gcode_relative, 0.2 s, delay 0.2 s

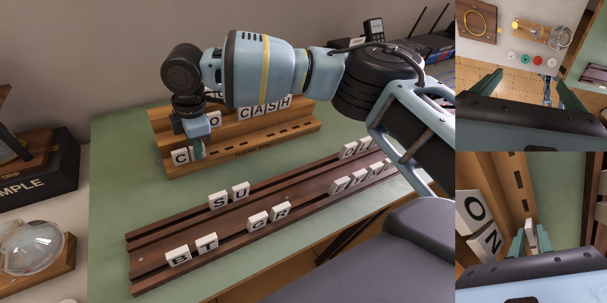R 558 -109 918, 1 1 -100, -100 1 -1, 24. L 402 381 1117, 0 0 -100, 0 -100 0, 110. Base. Head -24 46. Camera 195 -33 1291, 63 -28 -72, -41 -91 0

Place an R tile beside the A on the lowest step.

T1 G91 G1 X-9.0 Y-4.2 Z28.4
